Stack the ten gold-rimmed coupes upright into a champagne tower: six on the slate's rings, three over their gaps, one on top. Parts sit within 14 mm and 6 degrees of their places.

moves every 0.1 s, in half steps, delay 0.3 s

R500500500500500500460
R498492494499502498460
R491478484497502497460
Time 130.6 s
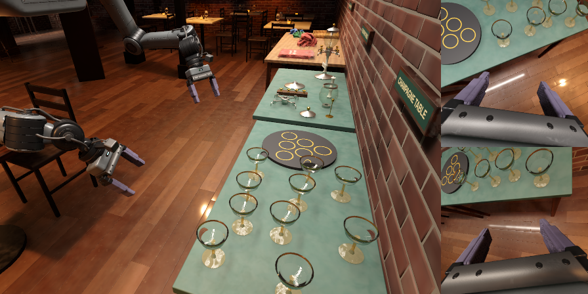C531 R440617399559579519491529405094e324552394 L488599507532587463421502439094e405553574

R484460472495504494500
R479444460493506492460
R474434451492508491472e456476485
R473428444489508491500e453472488
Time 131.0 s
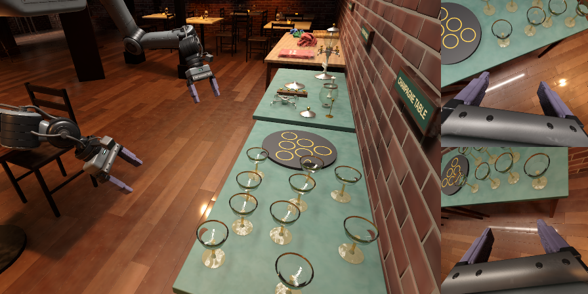C531 R437610395562577515489527404063e320550392 L488599507532587463421502439094e405553574

R472424445489508491500e451468486
R472422445491508489500e451466486
R470424444490510488500e453466488
R470424444490510488500e455466491
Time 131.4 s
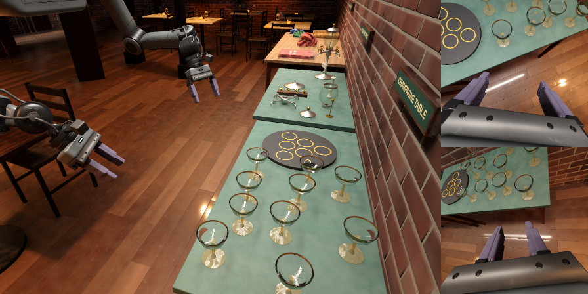C531 R431594383568573505485521403042e309543389 L488599507532587463421502439094e405552574

R470422444491508489500e458468494
R472422443489508491500
R472422443488510489500
R470422444490510488500
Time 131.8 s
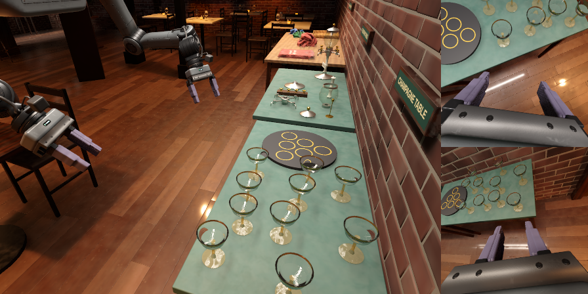C531 R425579372573568496480516403042e299536386 L488599507532587463421502439094e405553574

R470422444491510489500
R470422444491508489500
R470422444488508489500
R470422444488510489500
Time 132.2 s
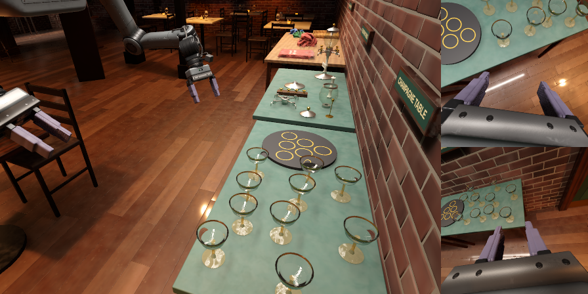C531 R418561359578561485474510404042e291529386 L488599507532587463421502439094e405553574

R470422444491510489500
R470422444491510489500
R471428448491508489500
R476440457492506491500
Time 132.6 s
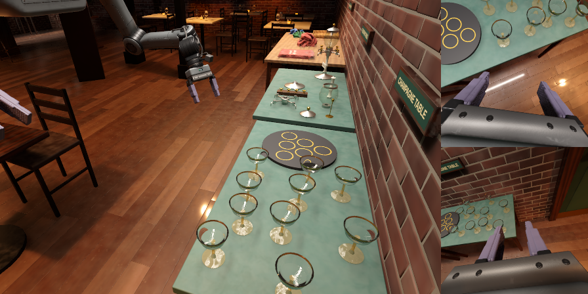C531 R412544347581553475468504405042e286524388 L488599507532587463421502439094e405553574

R483454467492506494500
R488468476495504497500
R494482487497502497500
hold
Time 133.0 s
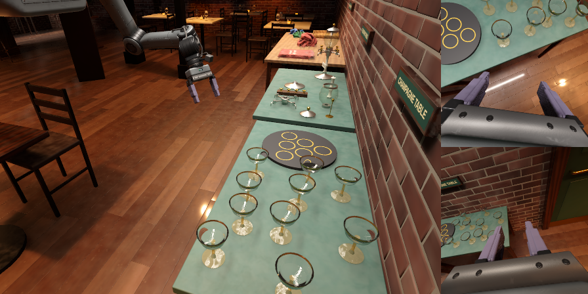C531 R406529337583545467463500407042e284522388 L488599507532587463421502439094e405553574

hold
R500500500
hold
B501501503
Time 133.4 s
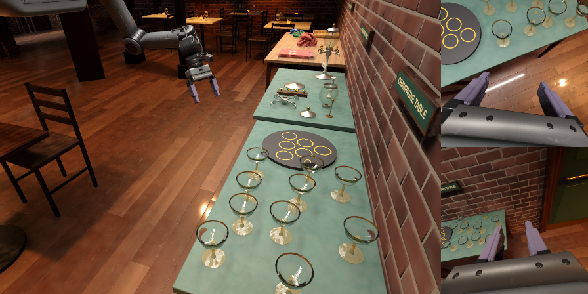C531 R405528335583544467463500407042e284522388 L488599507532587463421502439094e405553574

B502504511
B504508522
B507513533
B509517543
B511520551
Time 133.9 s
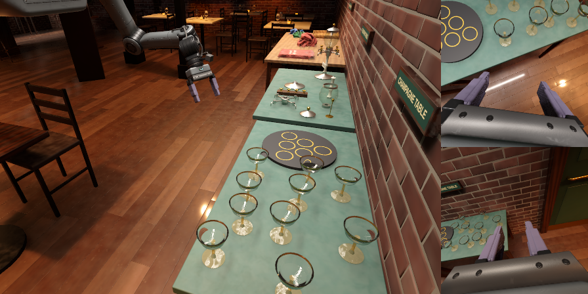C531 R414528340585544471467500406042e289522387 L489600515533587464424502435094e403553577

B512523559
B513525566
B513527571
B514529575
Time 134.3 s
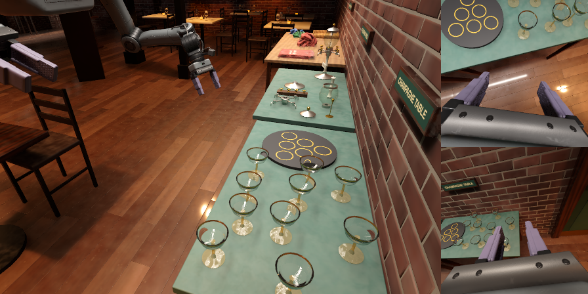C531 R446528359588544485483500401042e312522385 L490599544539587470436502423094e396553590

B514530577
B514530577
B514530576
B514529573
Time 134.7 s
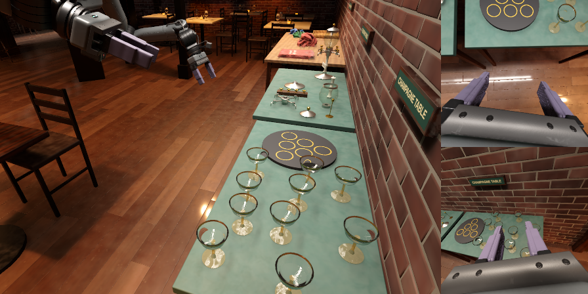C531 R479528389590544503504500400042e346522388 L485599580544587479453502412094e381553607

B514527569
B512524563
B511521556
B510519548
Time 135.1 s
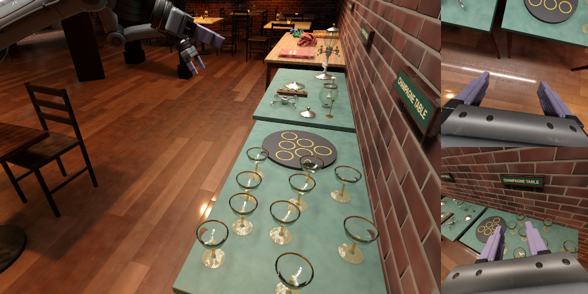C531 R510528435586544526529500404042e379522399 L468599621548587490476502403094e363553620

B508515539
B506511529
B503507518
B501503508
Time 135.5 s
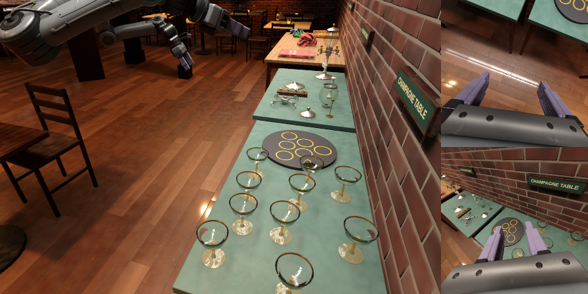C531 R522528463581544537542500409042e399522410 L455599642549587497490502401094e349553626

hold
hold
hold
hold
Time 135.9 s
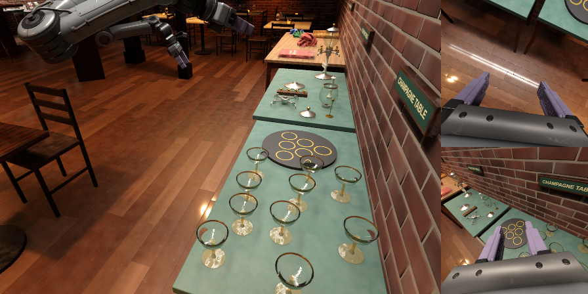C531 R523528467581544539544500410042e403522413 L452599644549587498492502400094e346553627

E499499
E483493
E455481
E426468
E411461
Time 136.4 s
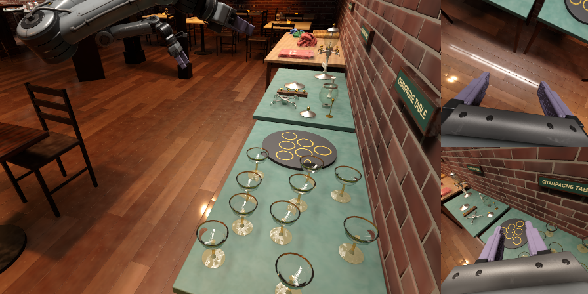C531 R523528467581544539544500410042e402522413 L452599644549587498492502400094e346553627

E418464
E444476
hold
hold
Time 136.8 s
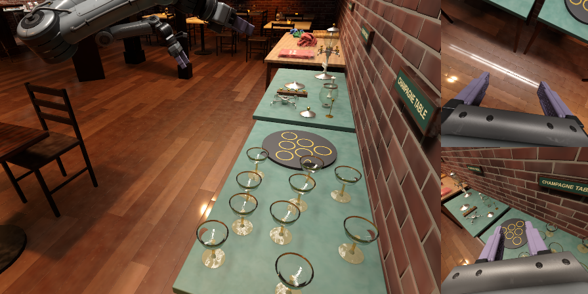C531 R523528467581544539544500410042e402522413 L452599644549587498492502400094e346553627

hold
hold
hold
hold
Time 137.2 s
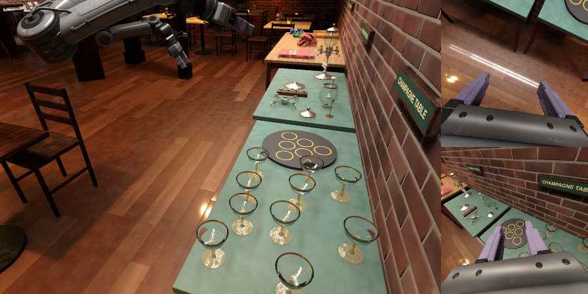C531 R523528467581544539544500410042e402522413 L452599644549587498492502400094e346553627

hold
R500502500 L500504500
R500508500e500508500 L500508500e500508500
R500516500e500516500 L500514500e500518500
R500522500e500524500 L500520500e500524500
R500526500e500528500 L500528500e500528500
R500532500e500534500 L500534500e500534500
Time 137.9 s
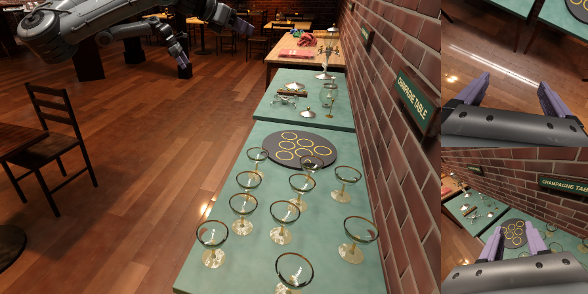C531 R523530467581544539544500410042e402524413 L452601644549587498492502400094e346554627

R500540500e500538500 L500540500e500538500
R500546500e498542501 L500544500e498540501
R500550500e497544503 L499550498e497542499
R500548500e497544503 L500548500e497542499
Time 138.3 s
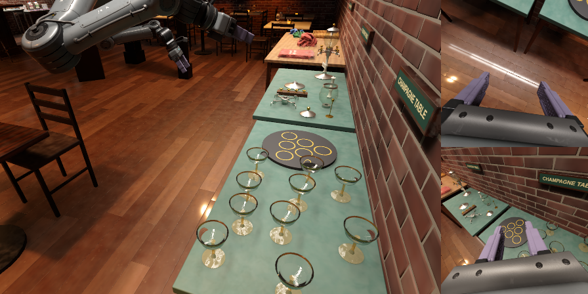C531 R523536467581544539544500410042e402531413 L452608644549587498492502400094e346562627

R500542500e498542501 L500542500e500540500
R500540500e500540500 L500540500e500540500
R500540500e500540500 L500540500e500540500
R500540500e500540500 L500540500e500540500
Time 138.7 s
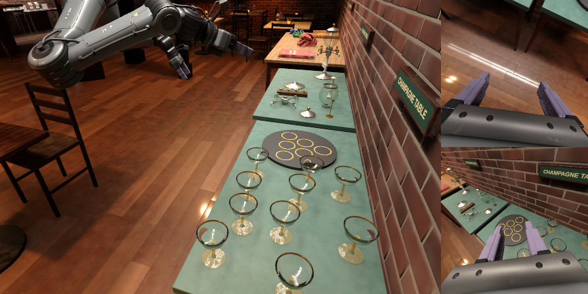C531 R523547467581544539544500410042e402541414 L452618644549587498492502400094e346571627

R500536500e502540499 L500538500e500540500
R500538500e500540500 L500538500e500540500
R500538500e500538500 L500538500e500540500
R500542500e500540500 L500540500e500540500
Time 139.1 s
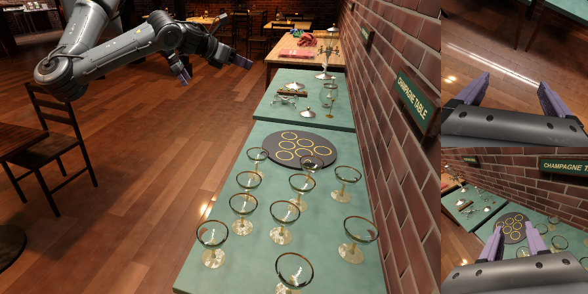C531 R523556467581544539544500410042e402550414 L452627644549587498492502400094e346580627

R500540500e500540500 L500540500e500540500
R500538500e500538500 L500538500e500540500
R500536500e502538499 L500536500e500540500
R500540500e500540500 L500540500e500540500
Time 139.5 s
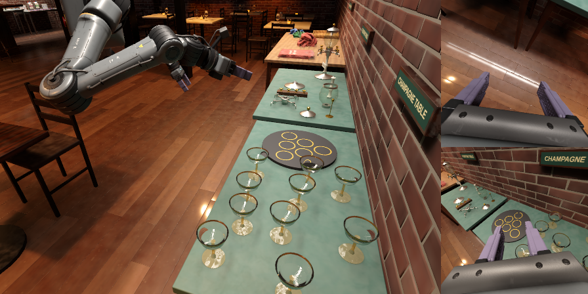C531 R523564467581544539544500410042e402559414 L452636644549587498492502400094e346589627

R500542500e500540500 L500542500e500540500
R500540500e500540500 L500540500e500540500
R500538500e500540500 L500538500e500540500
R500538500e500540500 L500538500e500540500
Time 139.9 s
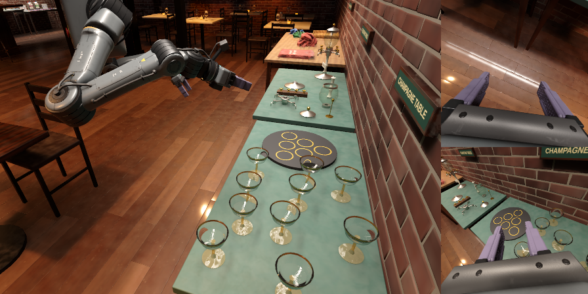C531 R524574467581544539544500410042e402568414 L452646644549587498492502400094e346598627

R500542500e498540501 L500542500e500540500
R500542500e500540500 L500542500e500540500
R500540500e500540500 L500540500e500540500
R500536500e502540499 L500538500e500540500
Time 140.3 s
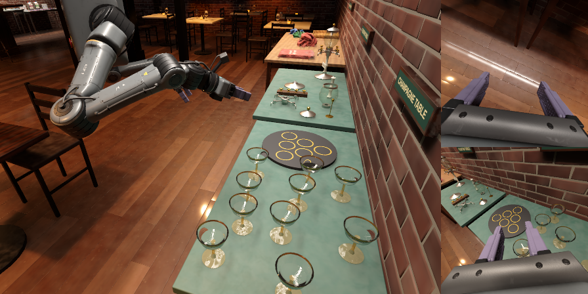C531 R524583467581544539544500410042e402577414 L452655644549587498492502400094e346607627

R500538500e500540500 L500540500e500540500
R500540500e500540500 L500540500e500540500
R500542500e498540501 L500540500e500540500
R500538500e500538500 L500538500e500540500
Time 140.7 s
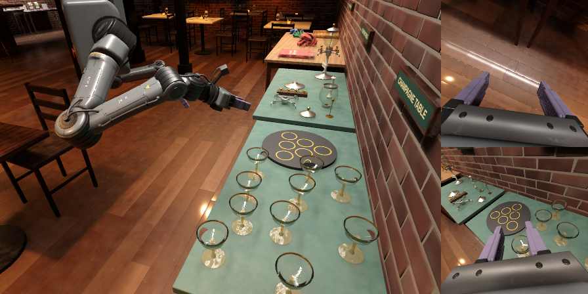C531 R524592467581544539544500410042e402586414 L452664644549587498492502400094e346615627

R500540500e500538500 L500538500e500540500
R500540500e500540500 L500540500e500540500
R500540500e500540500 L500540500e500540500
R500538500e500538500 L500538500e500540500
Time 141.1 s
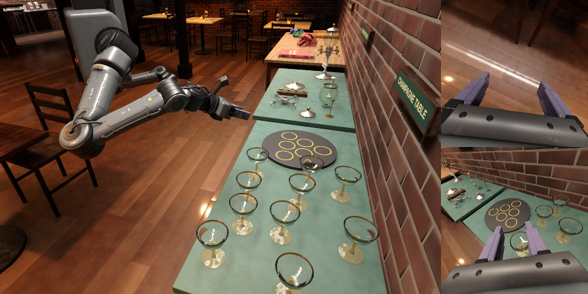C531 R524600467581544539544500410042e402594414 L452672644549587498492502400094e346624627

R500540500e500538500 L500538500e500538500
R500538500e500538500 L500538500e500538500
R500536500e500538500 L500538500e500538500
R500538500e500538500 L500538500e500538500
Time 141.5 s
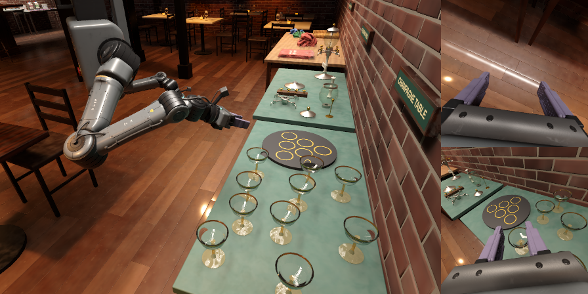C531 R524610467581544539544500410042e402603414 L452681644549587498492502400094e346633627

R500538500e500538500 L500538500e500538500
R500538500e500538500 L500538500e500538500
R500536500e500538500 L500536500e501538502
R500534500e501536497 L500534500e501538502
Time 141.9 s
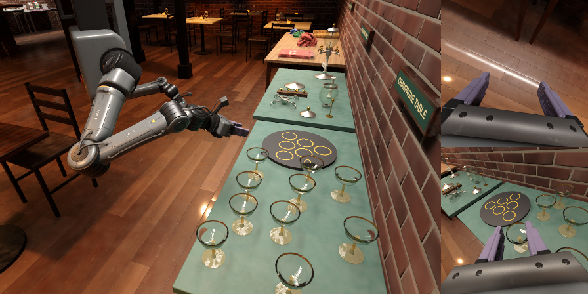C531 R524617467581544539544500410042e402612414 L452689644549587498492502400094e346642627

R500528500e504534494 L500528500e503538503
R500520500e505526496 L500520500e503532501
R500514500e502516499 L500514500e502518499
R500508500e500508500 L500508500e500508500
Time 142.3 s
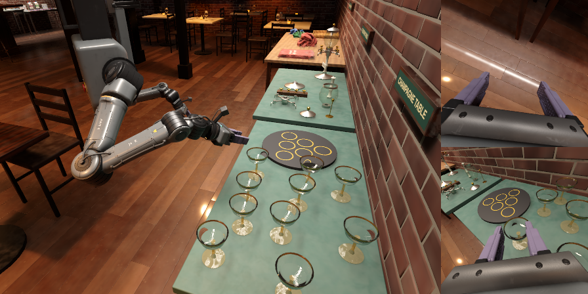C531 R523626467581544539544500410042e402620413 L452697644549587498492502400094e346650627

hold
L500502500
hold
R500502500
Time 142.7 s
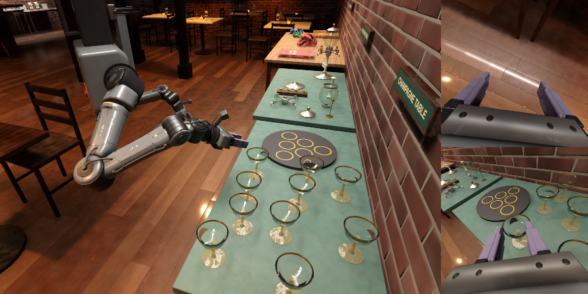C531 R523627467581544539544500410042e403622413 L452699644549587498492502400094e346653627

hold
R500504500 L500504500
R500514500e500512500 L500514500e500512500
R500528500e500528500 L500528500e500528500
R500540500e500540500 L500540500e500538500
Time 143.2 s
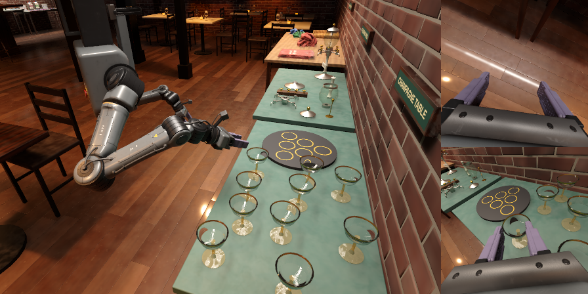C531 R523628467581544539544500410042e402622413 L452700644549587498492502400094e346653627

R500548500e497544503 L500548500e497540499
R500548500e497544503 L500548500e497540499
R500546500e497542503 L498546501e497540499
R500542500e498540501 L500542500e497540499
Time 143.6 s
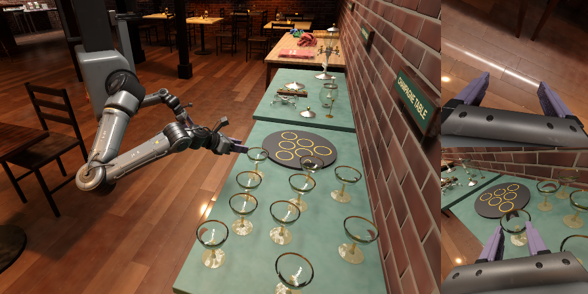C531 R524636467581544539544500410042e402630413 L452708644549587498492502400094e346660627

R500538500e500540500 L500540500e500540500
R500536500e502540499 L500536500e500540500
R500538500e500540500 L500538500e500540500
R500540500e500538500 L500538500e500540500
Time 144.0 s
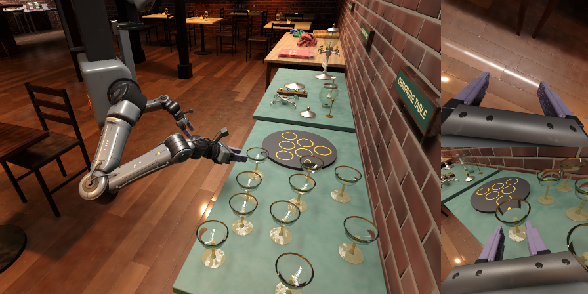C531 R523647467581544539544500410042e402639414 L452719644549587498492502400094e346669627

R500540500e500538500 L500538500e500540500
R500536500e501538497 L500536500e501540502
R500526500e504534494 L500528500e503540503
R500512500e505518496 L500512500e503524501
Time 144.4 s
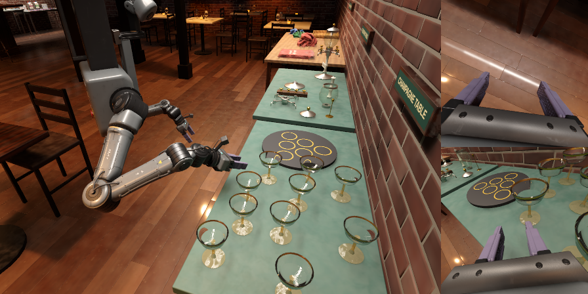C531 R523656467581544539544500410042e402648414 L452727644549587498492502400094e346678627

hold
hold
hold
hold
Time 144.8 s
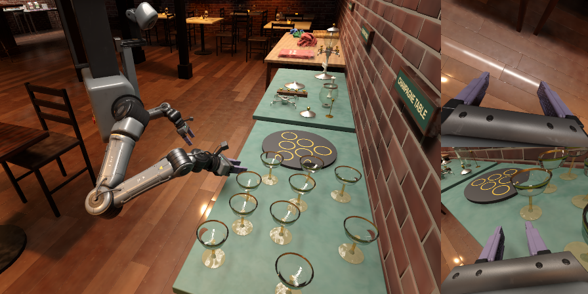C531 R523658467581544539544500410042e403652413 L452729644549587498492502400094e346683627

R492496496500498500500
R483486493500494500500
R478470493500486500500e499504503
R482456496500480500500e515504499
R504454501500490500500e530492490
